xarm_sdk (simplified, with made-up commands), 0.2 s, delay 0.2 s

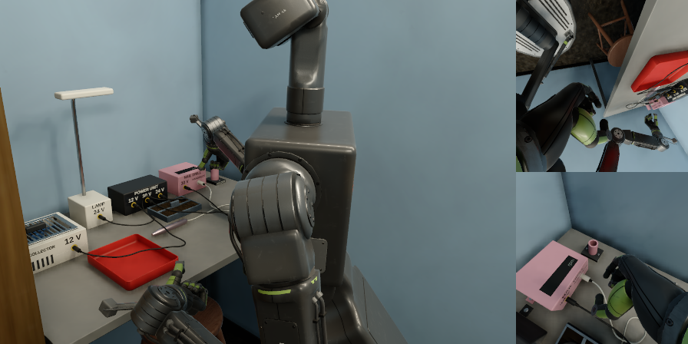R 413 -693 101, 44 0 -90, -39 -90 -19, 21, tips 16 22 107, 17 72 108, 6 44 74, -10 40 66, -21 39 60. L 260 -32 98, 11 -97 19, 12 21 97, 14, tips 17 -27 106, 17 -67 107, 7 -44 74, -10 -41 66, -22 -39 59. Base. Camera -28 733 624, 16 -93 -33, -98 -18 2
right.set_servo_cartesian([413.0, -692.5, 100.7, -168.0, -23.1, -27.9])
right.set_gripper_position(187)
right.move_thumb(16.3, 21.9, 106.5)
right.move_index(16.5, 72.2, 108.1)
right.move_middle(6.3, 43.7, 74.2)
right.move_ring(-9.8, 40.2, 66.0)
right.move_little(-21.3, 39.3, 59.6)
left.set_servo_cartesian([260.1, -32.1, 98.2, 78.8, 8.0, 5.0])
left.set_gripper_position(125)
left.move_thumb(17.0, -26.6, 106.2)
left.move_index(17.4, -67.4, 107.5)
left.move_middle(6.7, -44.0, 73.6)
left.move_ring(-9.7, -40.6, 65.8)
left.move_little(-21.7, -39.2, 59.0)
base.move(0.0, 0.0, 0.0)

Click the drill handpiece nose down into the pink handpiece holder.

right.set_servo_cartesian([410.6, -641.6, 107.5, -170.2, -21.7, -10.4])
right.move_thumb(16.2, 21.8, 106.5)
right.move_index(16.3, 72.3, 108.1)
right.move_middle(6.3, 43.8, 74.3)
right.move_ring(-9.9, 40.2, 65.5)
right.move_little(-21.2, 39.3, 59.9)
left.set_gripper_position(128)
left.move_thumb(17.3, -26.0, 106.3)
left.move_index(17.4, -67.5, 107.4)
left.move_middle(6.7, -44.0, 73.3)
left.move_ring(-9.8, -40.8, 65.3)
left.move_little(-21.4, -39.3, 58.6)
base.move(0.1, -0.1, 0.0)
